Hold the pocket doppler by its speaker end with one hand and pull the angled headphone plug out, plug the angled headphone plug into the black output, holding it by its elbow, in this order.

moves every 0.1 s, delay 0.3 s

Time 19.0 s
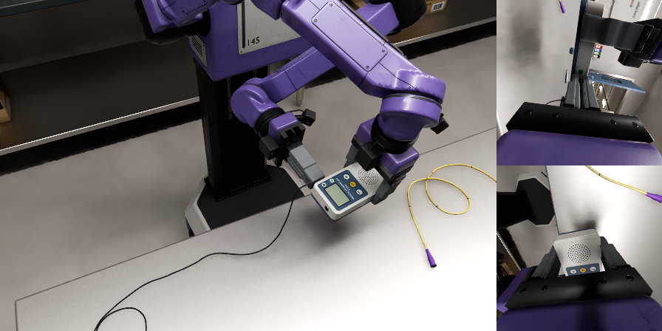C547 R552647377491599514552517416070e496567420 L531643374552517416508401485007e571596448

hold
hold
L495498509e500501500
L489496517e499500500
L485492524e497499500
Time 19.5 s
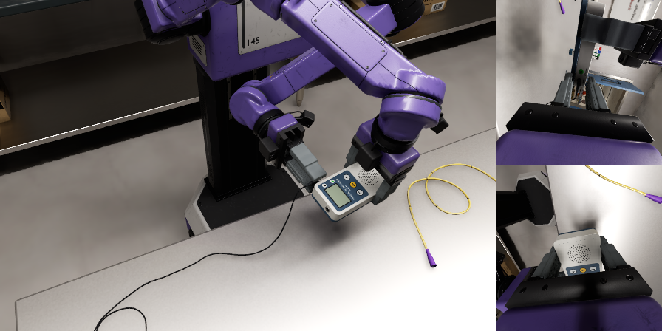C547 R552647377491599514552517417070e496567420 L531643373553516417508401486028e570596448

R498500499499499500500 L483488527
R488506493498494499500 L482481529500500499500
R475514485496489497500 L481475530500500499540
R462521478495484496500 L482473528500500499540e492482504
R456524474494481495500 L484475524500500500540e492484504
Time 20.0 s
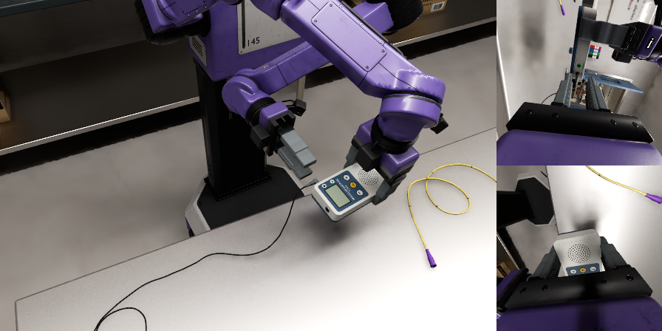C547 R552648376491599513554516417070e496567420 L525640382553517417508401486028e569594448

R454525473493480495500 L489483516500500500531
R456525474493480495500
R463525479494483496500
R472523484496487497500
R483523490
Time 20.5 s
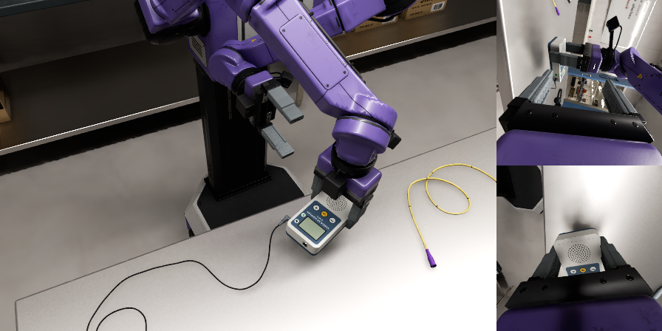C547 R535658366496600504574505433070e485563416 L519631391552517416508401485094e567588450

R492521495498497499500
R498518499499499500500
R500513500
R500507500
hold
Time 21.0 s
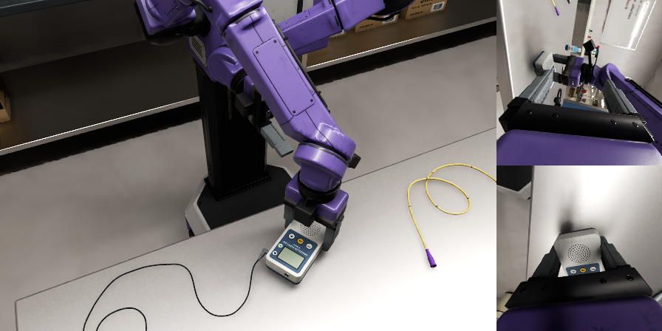C547 R527668362499600500582500442070e481564412 L519631391552516416508401485094e566588450

hold
hold
R500500501500500500524
hold
hold
hold
